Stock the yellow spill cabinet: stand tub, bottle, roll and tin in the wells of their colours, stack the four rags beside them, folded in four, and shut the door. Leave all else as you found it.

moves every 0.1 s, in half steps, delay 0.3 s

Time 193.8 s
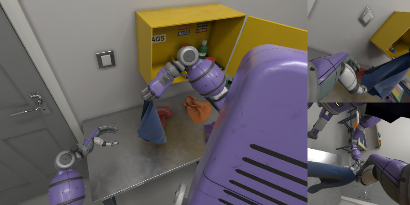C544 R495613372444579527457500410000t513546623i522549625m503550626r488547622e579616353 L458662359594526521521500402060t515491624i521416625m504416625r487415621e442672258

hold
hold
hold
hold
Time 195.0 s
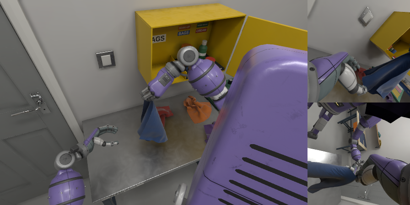C544 R495613372444579527457500410000t513546623i522549625m503550626r488547622e579616353 L458662359594526521521500402060t515491624i521416625m504416625r487415621e442672258

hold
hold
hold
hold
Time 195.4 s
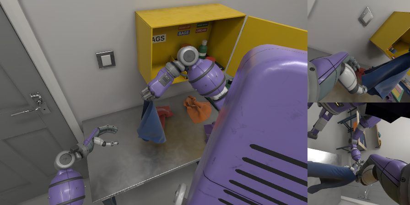C544 R495613372444579527457500410000t513546623i522549625m503550626r488547622e579616353 L458662359594526521521500402060t515491624i521416625m504416625r487415621e442672258

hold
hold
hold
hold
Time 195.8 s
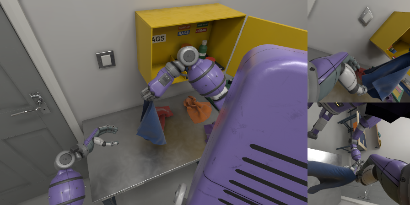C544 R495613372444579527457500410000t513546623i522549625m503550626r488547622e579616353 L458662359594526521521500402060t515491624i521416625m504416625r487415621e442672258

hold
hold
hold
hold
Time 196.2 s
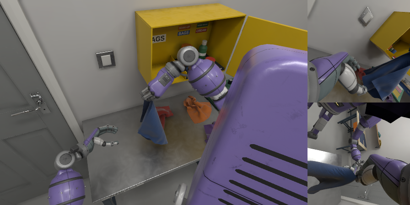C544 R495613372444579527457500410000t513546623i522549625m503550626r488547622e579616353 L458662359594526521521500402060t515491624i521416625m504416625r487415621e442672258

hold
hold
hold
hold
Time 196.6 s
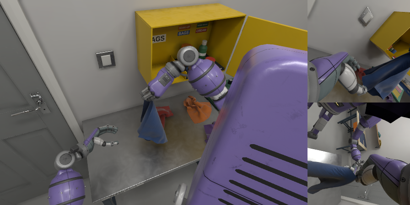C544 R495613372444579527457500410000t513546623i522549625m503550626r488547622e579616353 L458662359594526521521500402060t515491624i521416625m504416625r487415621e442672258

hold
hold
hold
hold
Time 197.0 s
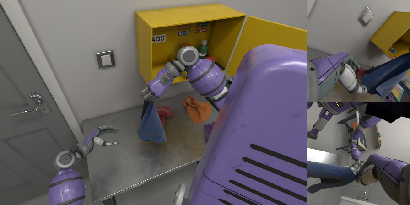C544 R495613372444579527457500410000t513546623i522549625m503550626r488547622e579616353 L458662359594526521521500402060t515491624i521416625m504416625r487415621e442672258

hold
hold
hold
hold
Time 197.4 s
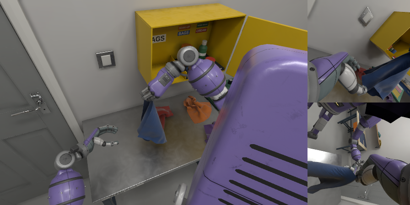C544 R495613372444579527457500410000t513546623i522549625m503550626r488547622e579616353 L458662359594526521521500402060t515491624i521416625m504416625r487415621e442672258

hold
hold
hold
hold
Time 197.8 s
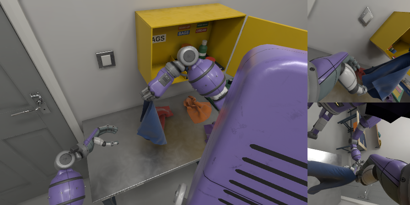C544 R495613372444579527457500410000t513546623i522549625m503550626r488547622e579616353 L458662359594526521521500402060t515491624i521416625m504416625r487415621e442672258

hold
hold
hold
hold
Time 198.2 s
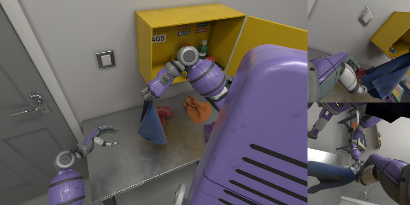C544 R495613372444579527457500410000t513546623i522549625m503550626r488547622e579616353 L458662359594526521521500402060t515491624i521416625m504416625r487415621e442672258

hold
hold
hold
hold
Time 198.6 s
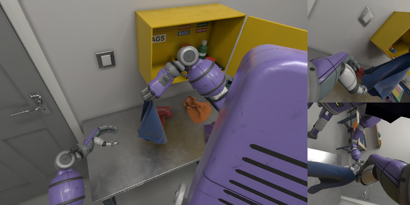C544 R495613372444579527457500410000t513546623i522549625m503550626r488547622e579616353 L458662359594526521521500402060t515491624i521416625m504416625r487415621e442672258

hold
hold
L513504498t500495500i500505500m500505500r500505500
L527508494
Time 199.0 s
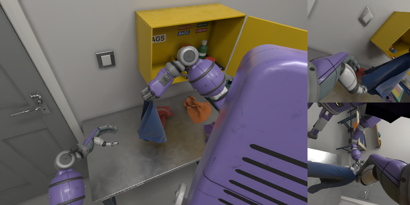C544 R495613372444579527457500410000t513546623i522549625m503550626r488547622e579616353 L458662359594526521521500402060t515491624i521416625m504416625r487415621e442672258

L536512493i500501500m500501500
L536510493t500487499i500505500m500502500
L533510492t500497500i500502500m500501500
L530510492t500492499i500507499m500504499
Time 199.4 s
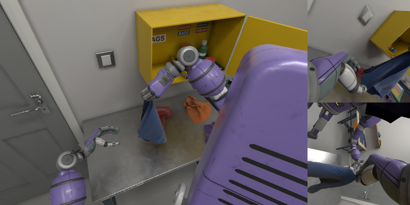C544 R495613372444579527457500410000t513546623i522549625m503550626r488547622e579616353 L461663358594526521521500402052t515487624i521420625m504420625r487419621e444673256

L521506495t500506500i500499500m500501500
hold
Lt500506501m500499501
hold
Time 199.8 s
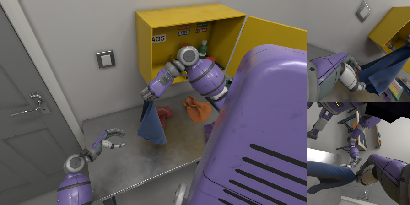C544 R495613372444579527457500410000t513546623i522549625m503550626r488547622e579616353 L468665356594526521522500402042t515479624i521424625m504422625r487420621e447676254

hold
hold
hold
hold
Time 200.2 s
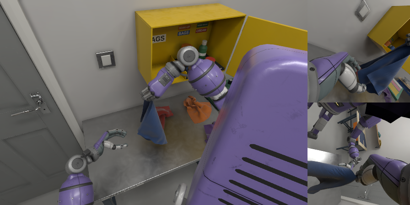C544 R495613372444579527457500410000t513546623i522549625m503550626r488547622e579616353 L468665356594526521522500402050t515485624i521421625m504421625r487420621e447676254

hold
hold
hold
hold
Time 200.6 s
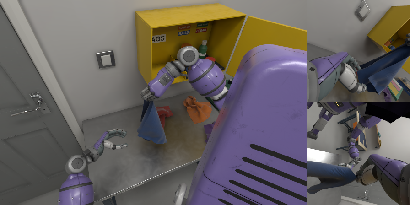C544 R495613372444579527457500410000t513546623i522549625m503550626r488547622e579616353 L468665356594526521521500402050t515485625i521421625m504421625r487420621e447676254

hold
hold
hold
L505498504498500511500
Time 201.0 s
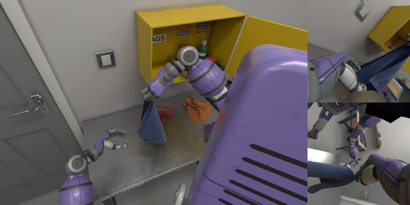C544 R495613372444579527457500410000t513546623i522549625m503550626r488547622e579616353 L468665356594526521521500402050t515485625i521421625m504421625r487420621e447676254

L513494508494500523500
L516490513493500529500
L516492513493500529500
L516492513494500531500
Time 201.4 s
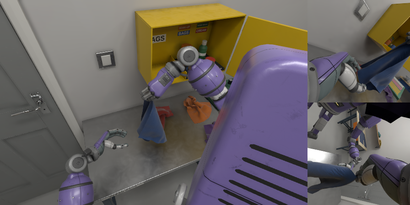C544 R495613372444579527457500410000t513546623i522549625m503550626r488547622e579616353 L469665357592534520521500402050t515485625i521421625m504421625r487420621e445674254

L516492513494500531500
L517492515494500531500
L516494513493500529500
L510496508495500518500
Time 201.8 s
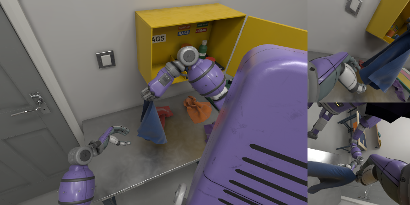C544 R495613372444579527457500410000t513546623i522549625m503550626r488547622e579616353 L472664360583553518521500402050t515485625i521421625m504421625r487420621e441671259

hold
hold
hold
hold
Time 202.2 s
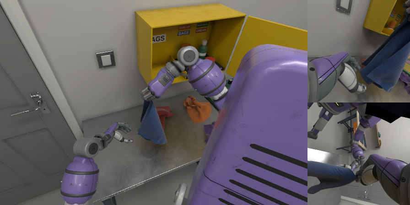C544 R495613372444579527457500410000t513546623i522549625m503550626r488547622e579616353 L474664361575564516521500402050t515485625i521421625m504421625r487420621e440668263

hold
hold
hold
hold
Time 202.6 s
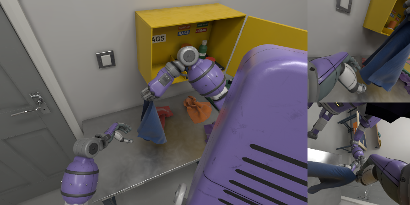C544 R495613372444579527457500410000t513546623i522549625m503550626r488547622e579616353 L474664361575564516521500402050t515485625i521421625m504421625r487420621e440668263

hold
hold
hold
L512496499500510493500
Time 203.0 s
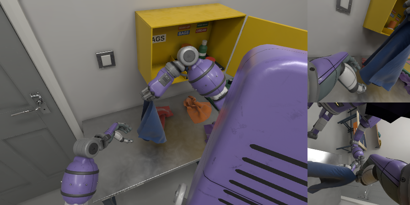C544 R495613372444579527457500410000t513546623i522549625m503550626r488547622e579616353 L474664361575564516521500402050t515485625i521421625m504421625r487420621e440668263

L522492500503518486500
L526494502503520483500
L526498502503518486500
L524502500501512490500
L523504502500508493500
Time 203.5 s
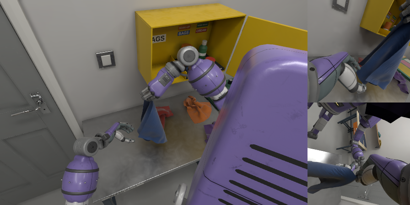C544 R495613372444579527457500410000t513546623i522549625m503550626r488547622e579616353 L478663361581558509512500401050t515485625i521421625m504421625r487420621e441668265

L523508502501506494500
L520510501
L520514501
L520512501
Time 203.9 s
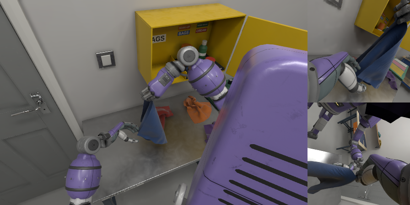C544 R495613372444579527457500410000t513546623i522549625m503550626r488547622e579616353 L483663361585553504504500400050t515485625i521421625m504421625r487420621e443669267

L514508500
hold
hold
hold
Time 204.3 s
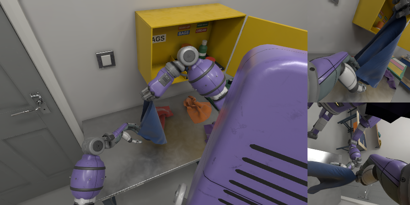C544 R495613372444579527457500410000t513546623i522549625m503550626r488547622e579616353 L487666361585553503504500400050t515485625i521421625m504421625r487420621e445670266

hold
hold
hold
hold
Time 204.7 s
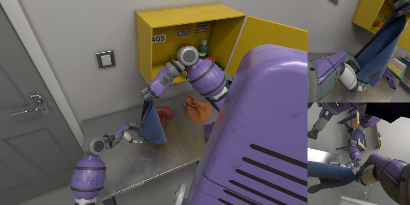C544 R495613372444579527457500410000t513546623i522549625m503550626r488547622e579616353 L487666361585553504504500400050t515485625i521421625m504421625r487420621e445670266

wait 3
Lt500494500i500505500m500505500r500505500
hold
Lt500494500i500505500m500505500r500505500
Lt500495500i500505500m500505500r500505500
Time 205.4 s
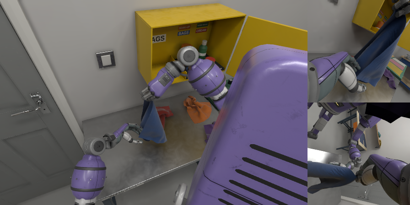C544 R495613372444579527457500410000t513546623i522549625m503550626r488547622e579616353 L487666361585553504504500400050t515485625i521421625m504421625r487420621e445670266

Lt500495500i500505500m500505500r500505500
Lt500496500i500505500m500505500r500505500
Lt500495500i500505500m500505500r500505500
Lt500495500i500505500m500505500r500505500
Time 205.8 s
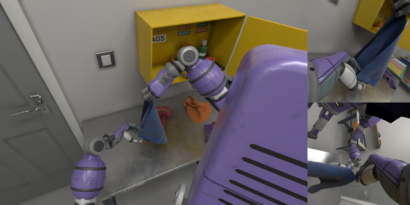C544 R495613372444579527457500410000t513546623i522549625m503550626r488547622e579616353 L487666361585553504504500400035t515478625i521428625m504428625r487427621e445670266

Lt500495500i500505500m500505500r500505500
Lt500495500i500505500m500505500r500505500
Lt499495500i500505500m500505500r500505500
Lt499495500i500505500m500505500r500505500
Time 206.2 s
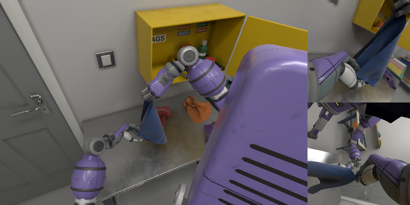C544 R495613372444579527457500410000t513546623i522549625m503550626r488547622e579616353 L487666361585553504504500400024t516472625i521434625m504434625r487433621e445670266

Lt500495500i500505500m500506500r500505500
Lt500494500i500505500m500506500r500505500
Lt500494500i500506500m500506500r500505500
Lt500494500i500506500m500506500r500505500
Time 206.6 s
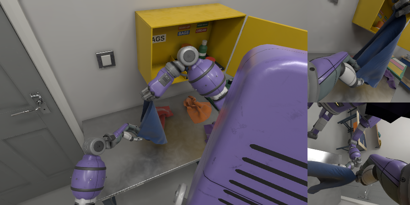C544 R495613372444579527457500410000t513546623i522549625m503550626r488547622e579616353 L487666361585553504504500400012t515467625i521440626m504440626r487439621e445670266

Lt500494500i500506500m500506500r500505500
Lt500492499i500507499m500506499r500505500
Li500508498m500506499r500505500
Lt502480492i499513495m501507496r500505500
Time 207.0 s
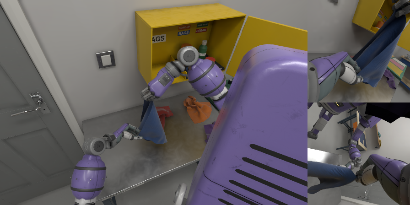C544 R495613372444579527457500410000t513546623i522549625m503550626r488547622e579616353 L487666361585553504504500400001t515462625i521446626m504447626r487446622e445670266

Lt504464484i498521491m501511494
Lt506454474i497527486m502514491
hold
hold
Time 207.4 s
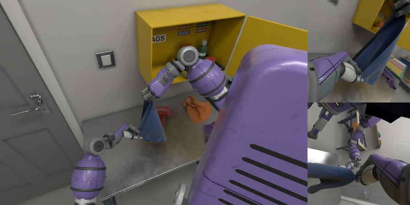C544 R495613372444579527457500410000t513546623i522549625m503550626r488547622e579616353 L487666361585553504504500400000t515462626i522447626m504449626r487452622e445670266

Lm503512493
hold
Lt506455475
Lm500513493
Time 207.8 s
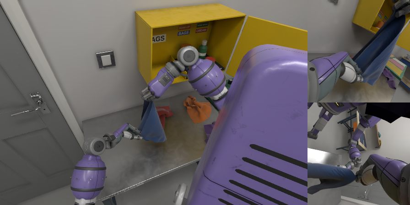C544 R495613372444579527457500410000t513546623i522549625m503550626r488547622e579616353 L487666361585553504504500400000t515461626i521447626m502451625r487453622e445670266

hold
Li497528486
hold
hold
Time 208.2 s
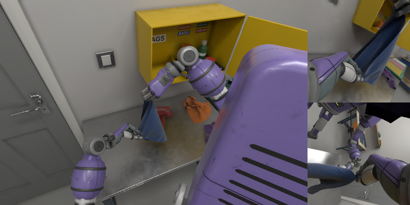C544 R495613372444579527457500410000t513546623i522549625m503550626r488547622e579616353 L487666361585553504504500400000t515461626i521447626m506450626r487453622e445670266

hold
hold
hold
hold
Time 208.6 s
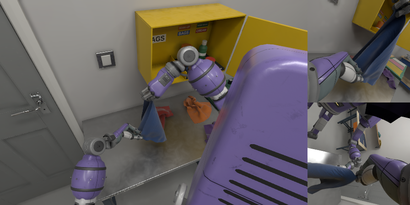C544 R495613372444579527457500410000t513546623i522549625m503550626r488547622e579616353 L487666361585553504504500400000t515461626i522447626m503451626r487453622e445670266

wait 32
R500502500491512501500 L485496496501498504500
R497504499485524503500 L471492488501494509500
R497506499481530503500 L463488484501492512500
R496506498482530505500 L466488485501494512500
R499506498480530506500 L465486487502494511500
R499506498482530505500 L466486489502494511500
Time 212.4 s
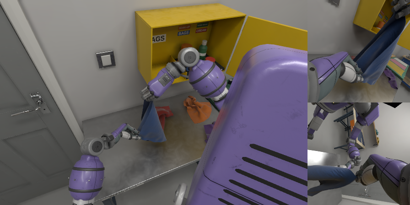C544 R495614372446580527448494415000t513546623i522549625m503551626r488547622e582619352 L483665360583556506507501400000t515461626i522447626m503451626r487453622e442669264

R497506499482530505500 L469486490502494511500
R497506499482530505500e529508493 L471482488501494512500
R497506499480530506500 L471482488501494512500
R499506498480530506500 L469482490502494511500
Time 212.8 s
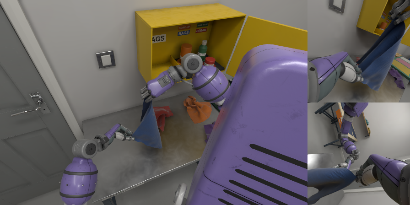C544 R494615372449582528431481430000t513546623i522549625m503551626r488547622e586622351 L476662358577562510511503401000t515461626i522447626m503451626r487453622e438667261

R497506499480530506500 L469482490502494511500
R497504499482530505500 L472480490502494511500
R497506499482530505500 L474478491501494512500
R497506499482530505500 L473480492501492512500
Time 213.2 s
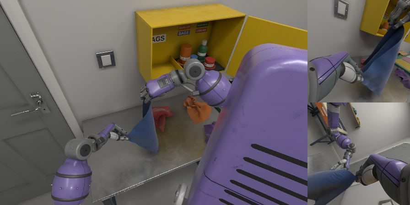C544 R494616372452583527419470449000t513546624i522549625m503551627r488547622e591624349 L469659356572568515515505401000t515461626i522447626m503451626r487453622e434665259

R497506499482530505500 L473478492502494511500
R497506499482532505500 L473478492502494511500
R497506499482530505500 L476476492502494511500
R498506501480530506500 L477476494501492512500
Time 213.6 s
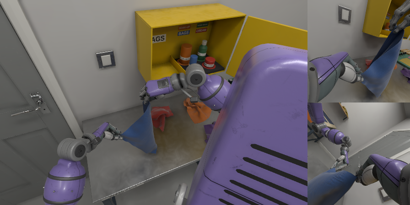C544 R493617372455585526412462472000t513545624i522549625m503551627r488547622e595625348 L463655354565573519520507402000t515461626i522447626m503451626r487453622e430662258

R500504500480530506500 L478478493501494512500
R499506498482532505500 L478476493501494512500
R497506499482530505500 L478476493502494511500
R497506499481530503500 L479474495502492511500
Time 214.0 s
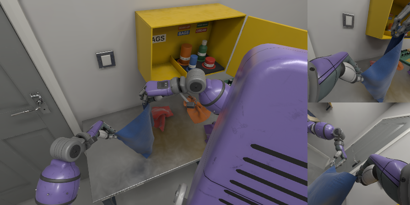C544 R493619372457587524410456497000t513545624i522549625m503551627r488547622e597626347 L458650353559578522524510403000t515461626i522447626m503451626r487453622e427659257

R497506499481530503500 L479472495502492511500
R497506499482530505500 L481474496501494512500
R497506499482530505500 L481474496501494512500
R497504499482530505500 L482472498502494511500
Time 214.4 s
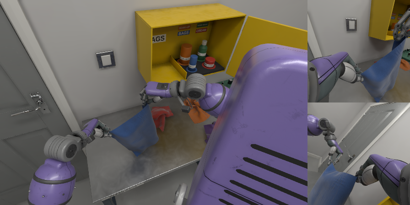C544 R493620372459589521414455522000t512545623i522549625m503552627r488547622e597627347 L453645351551582526527513405000t515461626i522447626m503451626r487453622e425655257

R498504501481532503500 L482472495502494511500
R498506501481532503500 L483472497502494511500
R497506499482532505500e486498504 L483470497501492512500
R499506498482530505500 L486470497501492512500
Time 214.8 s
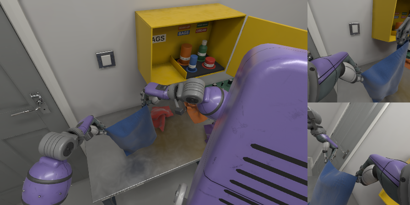C544 R492621371460590518422456545000t512545623i522548625m503552627r488547622e595628348 L449640351544585529530517406000t515461626i522447626m503451626r487453622e422652258

R499506498482530505500 L487470499502494511500
R497506499482530505500 L487470499502494511500
R497506499482530505500 L488468501501494512500
R498506501481530503500 L490466499501494512500
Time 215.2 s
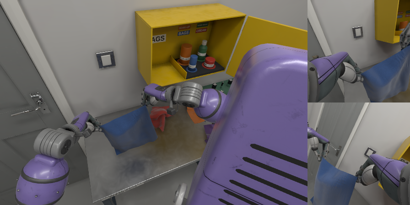C544 R492622371460590516434460564000t512546623i522548625m503552627r488547622e592628348 L446635350536588531533519408000t516461626i522447627m503451626r487453622e420649259

R498506501481530503500 L491468501502494511500
R498506501482530505500 L493470500502494511500
R499504498488520503500 L496480501
hold
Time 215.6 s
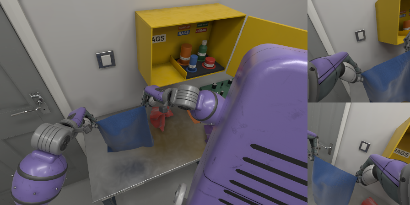C544 R492624371460591511453469583000t512545623i521548625m503552627r488547622e586629349 L443628350527590534536524410000t516461626i522447627m503451626r487453622e418643262

L500500500500498500500
hold
L500500500
hold
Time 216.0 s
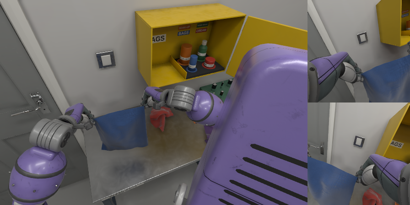C544 R491624371459591509463474589000t512545623i521548625m503552627r488547622e584629350 L442624350523591535537526411000t516461626i522447627m503451626r487453622e418641264

hold
hold
hold
hold
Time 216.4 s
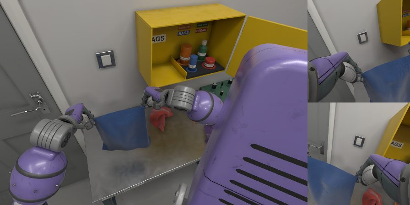C544 R491624371459591509463474589000t512545623i521548625m503552627r488547622e584629350 L442624350522591535537526411000t516461626i522447627m503451626r487453622e418641264

hold
hold
hold
hold
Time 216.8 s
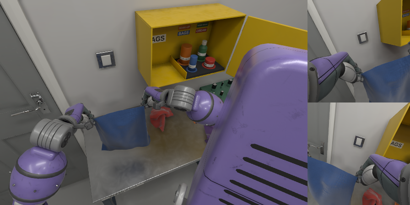C544 R491624371459591509463474589000t512545623i521548625m503552627r488547622e584629350 L442624350522591535537526411000t516461626i522447627m503451626r487453622e418641264

hold
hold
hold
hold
